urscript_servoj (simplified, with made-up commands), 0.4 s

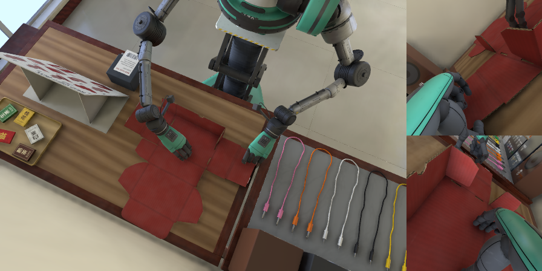R joints 64 25 -62 63 89 -63 -58, 579 -68 16, 1 1 -100, 17 98 2, 88, tips 15 -7 124, 21 96 126, 3 95 124, -12 97 122, -28 96 106. L joints 10 50 -26 117 18 -44 31, 505 209 16, 29 -3 -96, -92 27 -29, 31, tips 16 -15 108, 16 -78 107, 6 -43 74, -10 -41 66, -22 -39 59. Torso joints 243. Base. Camera 822 120 975, -32 -11 -94, -42 91 3
right: servoj([1.1147, 0.4412, -1.0756, 1.0966, 1.5555, -1.1060, -1.0038])
right: rq_move(22)
right: set_thumb([0.015, -0.007, 0.124])
right: set_index([0.021, 0.096, 0.126])
right: set_middle([0.003, 0.095, 0.124])
right: set_ring([-0.012, 0.097, 0.122])
right: set_little([-0.028, 0.096, 0.106])
left: servoj([0.1718, 0.8643, -0.4493, 2.0343, 0.3112, -0.7655, 0.5420])
left: rq_move(174)
left: set_thumb([0.016, -0.015, 0.108])
left: set_index([0.016, -0.078, 0.107])
left: set_middle([0.006, -0.043, 0.074])
left: set_ring([-0.010, -0.041, 0.066])
left: set_little([-0.022, -0.039, 0.059])
set_torso([0.243])
set_base([0.000, 0.000, 0.0000])

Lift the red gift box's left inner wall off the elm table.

right: servoj([1.1100, 0.4211, -1.0885, 1.0582, 1.5496, -1.1092, -1.0226])
right: rq_move(33)
right: set_thumb([0.015, -0.002, 0.125])
right: set_index([0.021, 0.095, 0.126])
right: set_middle([0.004, 0.097, 0.126])
right: set_little([-0.028, 0.098, 0.106])
left: servoj([-0.0618, 0.7601, -0.2914, 2.0724, -0.0433, -0.4709, 0.6302])
left: rq_move(184)
left: set_thumb([0.014, -0.018, 0.105])
left: set_index([0.016, -0.077, 0.107])
left: set_middle([0.006, -0.043, 0.075])
left: set_little([-0.021, -0.039, 0.060])
